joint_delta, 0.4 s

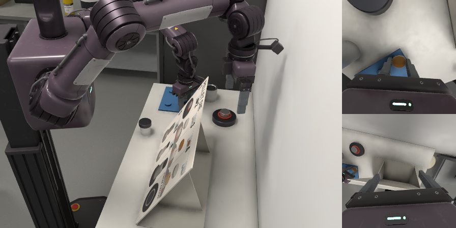R joints 145 15 -143 71 -84 59 123, 549 -218 323, 0 0 -100, 0 -100 0, 110. L joints 108 35 -120 102 -68 10 103, 478 162 22, 0 0 -100, -79 -61 0, 38. Torso joints 700. Base. Camera 289 -942 830, 9 79 -60, 99 -11 0

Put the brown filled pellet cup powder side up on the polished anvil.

L504501503501496504500496 B500500500
